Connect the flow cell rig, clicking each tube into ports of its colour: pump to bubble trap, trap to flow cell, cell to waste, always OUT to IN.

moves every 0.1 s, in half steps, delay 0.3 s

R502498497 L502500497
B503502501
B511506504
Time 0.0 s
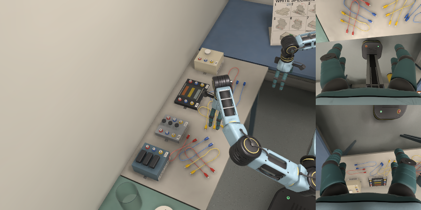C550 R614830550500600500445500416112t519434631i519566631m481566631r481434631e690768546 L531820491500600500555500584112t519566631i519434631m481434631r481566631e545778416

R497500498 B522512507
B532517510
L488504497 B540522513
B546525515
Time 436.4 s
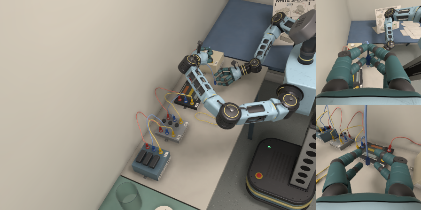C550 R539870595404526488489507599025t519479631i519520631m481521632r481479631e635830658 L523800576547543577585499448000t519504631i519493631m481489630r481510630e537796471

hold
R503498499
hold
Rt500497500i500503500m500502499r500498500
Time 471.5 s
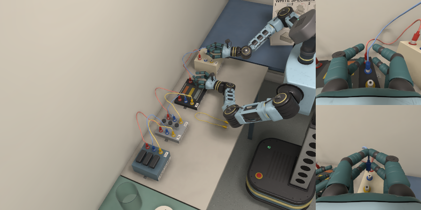C550 R529858644403502526526500597000t519497631i519506631m481511631r481490630e644824661 L507882612418502557557500582017t518516631i519484631m481483631r481517631e551851510

R485528502504510512500 L568468465502502501500i500498500
R494524498 L555472473t500501500
L537480483
L523488491
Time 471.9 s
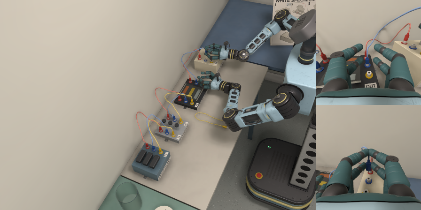C550 R526860646405494531531500595000t519497631i519506631m481511631r481490630e639828659 L516878607418502557557500582024t518520631i519480631m481480631r481520631e549851504

L510494495
R501500498
L502498497
hold
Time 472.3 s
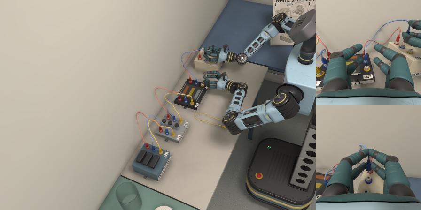C550 R525863646406491533533500594000t519497631i519506631m481511631r481490630e637831658 L523874604419502558558500581025t518521631i519479631m481479631r481521631e549852501

hold
R501506498499500502500t500534472i500454453m500454457r500546457
R501516498t500536469i500453448m500452452r500548452
R501522498t500537468i500452446m500452450r500548451
R501520498
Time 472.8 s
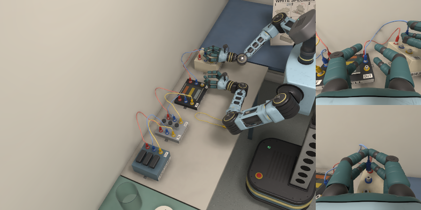C550 R525864646406491533533500594000t519497631i519506631m481511631r481490630e637831658 L524874603419501558558500581026t518521631i519479631m481479631r481521631e549852501

R501516498r500548450
R501512498
R502510497
R502508497
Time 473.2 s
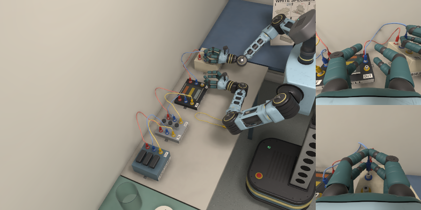C550 R525867646406491533533500594000t519497631i519506631m481511630r481490630e636833657 L524874603419501558558500581026t518521631i519479631m481479631r481521631e549852501

R502504497499500494500
R502502497496500488500
R503502495494500484500
R506504494494500484500
